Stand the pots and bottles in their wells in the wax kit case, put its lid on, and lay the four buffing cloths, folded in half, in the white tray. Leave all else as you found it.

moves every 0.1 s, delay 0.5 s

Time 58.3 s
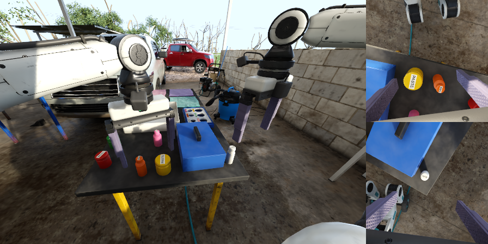C530 R552552331500600500587500548128e609492283 L472563318500600500413500451128e423508263 E471530

hold
R500498500 L500498500
R500494500e500494500 L500494500e500494500
R500489500e500488500 L500488500e500488500
R500484500e500483500 L500483500e500483500
R500479500e500480500 L500479500e500480500
R500474500e499477499 L500475500e501477500
R500475500e499478499 L500476500e501478500
R500478500e500480500 L501479500e501480500
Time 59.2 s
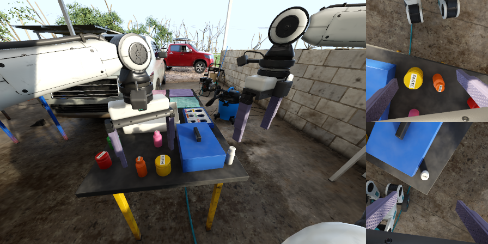C530 R552552331500600500587500548128e609492283 L472563318500600500413500451128e423508263 E471530

R500480500e500480500 L501480500e500480500
R500482500e500480500 L500481500e499480500
R500481500e500480500 L500481500e499480500
R500480500e500480500 L500480500e500480500
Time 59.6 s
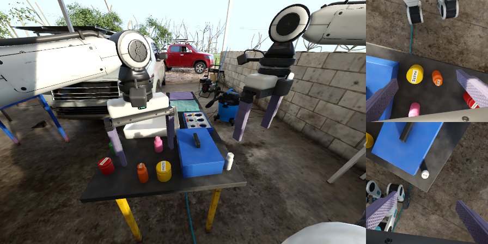C530 R552550331500600500587500549128e609492282 L472561318500600500413500451128e423508263 E471530

R500480500e500480500 L500481500e500480500
R500480500e500480500 L500480500e500480500
R500480500e500480500 L500480500e500480500
R500480500e500480500 L500480500e500480500
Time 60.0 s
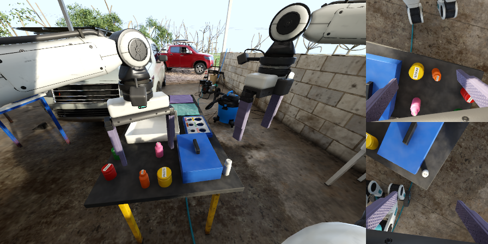C530 R552551331500600500587500549128e609492282 L472562318500600500413500451128e423508262 E471530

R500481500e500480500 L500481500e500480500
R500480500e500480500 L500480500e500480500
R500481500e500481500 L500480500e499480500
R500481500e500481500 L500481500e499481500
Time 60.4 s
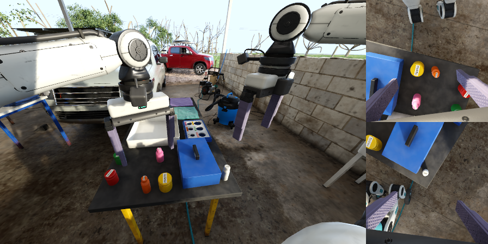C530 R552550331500600500587500549128e609492282 L472561318500600500413500451128e423508262 E471530

R500481500e500481500 L500481500e500481500
R500483500e501482501 L500483500e499482500
R500487500e502483501 L500487500e498484501
R500494500 L500494500e499489500
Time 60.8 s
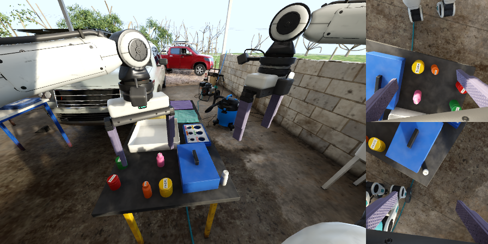C530 R552551331500600500587500549128e609492282 L472561318500600500413500451128e423508262 E471530

Le500497500
hold
hold
hold
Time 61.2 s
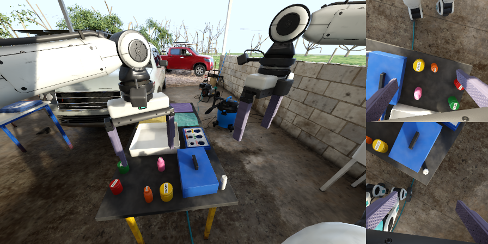C530 R552552331500600500587500548128e609493283 L472563318500600500413500451128e423509263 E471530

R500499500
E503509
E511533
E521566
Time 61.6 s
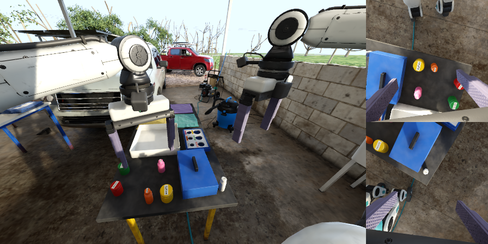C530 R552552331500600500587500549128e609493283 L472563318500600500413500451128e423509263 E471530

E531595
E536609
E534603
E525577
hold
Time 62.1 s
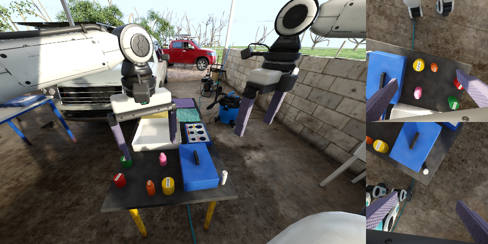C537 R556550331500600500589500545128e611490280 L476561320500600500411500455128e424506267 E473537

hold
hold
hold
hold
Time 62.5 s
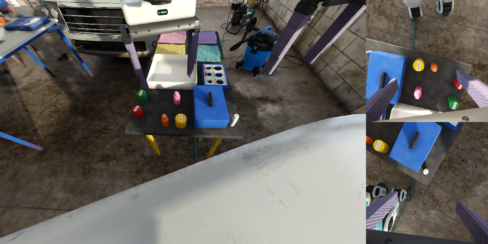C562 R570543329500600500595500532128e617483271 L489554330500600500405500468128e430499285 E482562

hold
hold
E498493
E489470
E476439
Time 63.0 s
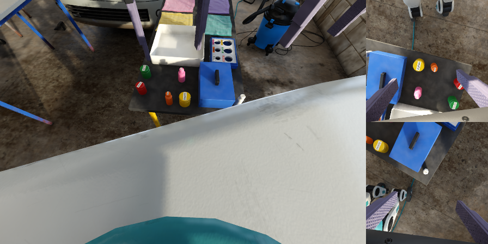C565 R572542329500600500595500530128e618482270 L491553332500600500405500470128e431498288 E483566

E465413
E462404
E467418
E479448
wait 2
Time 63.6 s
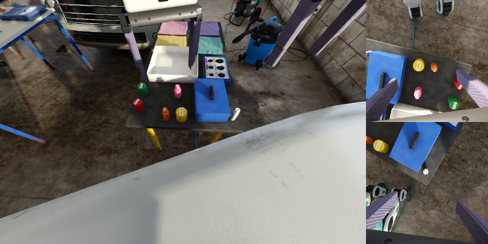C554 R564545330500600500593500538128e615485275 L483556327500600500407500462128e427501278 E478554

hold
hold
hold
hold
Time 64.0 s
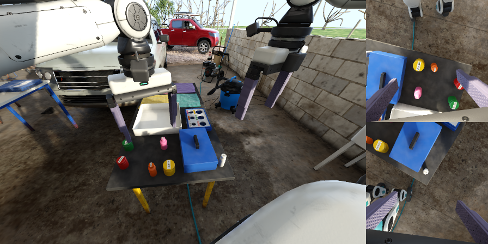C537 R553550332500600500588500548128e610490284 L473561320500600500412500452128e423506265 E472538

R500502501500499500500 L496499497500502500500
R499506501500497500495 L491499493500505500500
R498509501500495500500 L486499490500507500500
R498511501500494500490 L483498487500509500500
R498515502500493500500 L478498483500512500500
R498517503500492500494 L475498480500514500500
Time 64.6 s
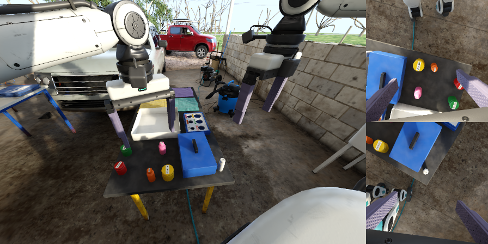C537 R553550333500600500588500548128e610490284 L473561319500600500412500452128e422506264 E471537

R497518503500491500500 L473497480499515500500
R497518503500491500495 L473497480499514500500e475500483
R497518503500491500500 L474498480499514500500
R497517502500491500495 L474497479499514500500
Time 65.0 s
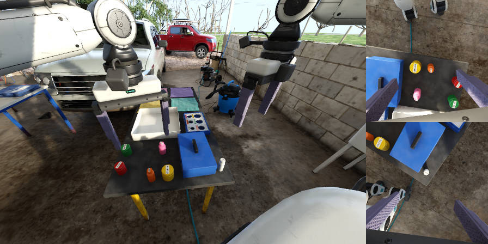C537 R552554333500600500583500555118e610493286 L466560314500600501407500463128e413506260 E471537

R497517503501492500500 L474497479499515500500
R498517503500492500495 L474497480500515500500e478502479
R498518503500491500500 L474497480500514501500e480495475
R497518502500491500495 L474497479499514501500e482494474
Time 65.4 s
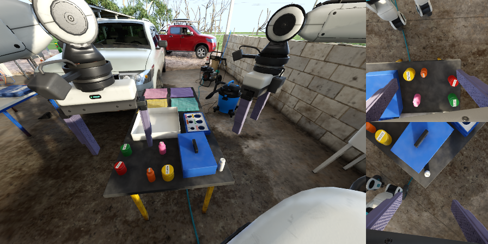C537 R551562335500600500575500566107e611496289 L454559305500600501401500485128e401507252 E471537

R497517502501491500500 L474498479499514500500e482500475
R497517503500491500495 L474498478499514500500
R497518503500491500500 L475499477500514500500e483504474
R498518503500492500495 L477499476500514500500e485498469
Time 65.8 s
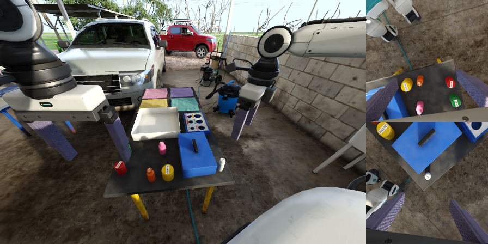C537 R550570336500600500566500575097e611499293 L443558296500600501400500507128e390508242 E471537

R497517502500492500500 L477499474499514500500e486499469
R497517503500491500495 L478499474499515500500e487504471
R497518503501491500500 L478500474500515501500
R498518503501491501495 L478500473500514501500
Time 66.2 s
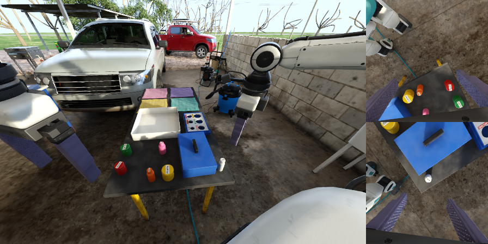C537 R548578337500600500555500584087e610501296 L431557287500600500404500529128e382509230 E471537

R498517502500491501500 L478500473499514500500
R497517503500492500494 L478500473499514500500
R497518503500492500500 L478500474499514500500
R497517503500491500495 L478500473499514500500
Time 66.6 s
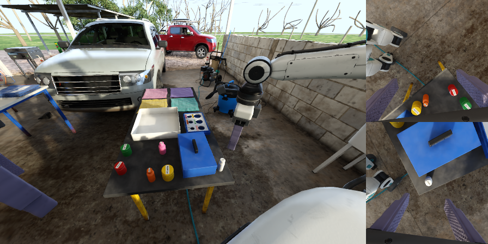C537 R547586338500600499543500590077e609503299 L422557275500600500413500550128e376510216 E471537

R497517503500491500500 L478500473500515500500
R497517503501491500497 L478500474500514500500
R498515502501492500500 L481500477499512501500
R498513501500494500500 L485500481499511501500
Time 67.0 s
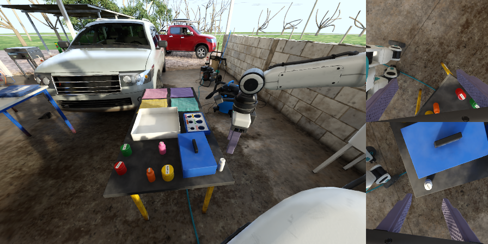C537 R546594339500600500531500595066e607505302 L412556263500600500426500567128e372516203 E471537

R499510502500496500500 L488500486500508500500
R499507502500497500500 L491500490500505500500
L495500494
R500501500500499500497
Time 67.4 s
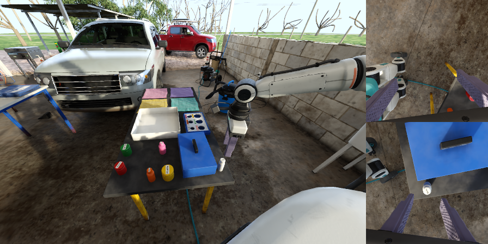C537 R545601340500600500517500598058e605506305 L402556252501600500442500582128e371521190 E471537

R500500500500500500497
hold
L500500500500501500500
hold
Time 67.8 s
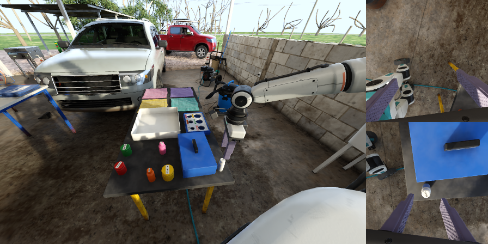C537 R544605341500600500511500599058e603507307 L397556246500600500452500587128e371523184 E471537

L500500500500500500500
hold
hold
R500504500
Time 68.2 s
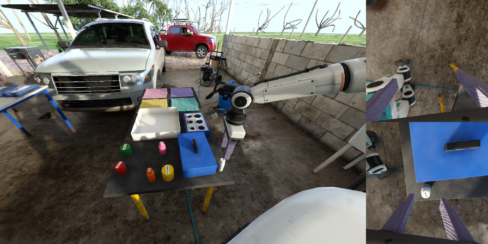C537 R544605341500600500511500599055e603507307 L397557246500600500452500587128e371523184 E471537

R501509500500499500496
R501514499
R501517499500500501493
R501521499
R501525500
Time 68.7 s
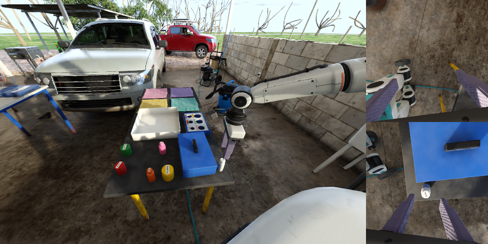C537 R544606341500600500511500599055e603507307 L397556246500600500452500588128e371523184 E471537

R501527500
R500526500
R500522500
R500518500
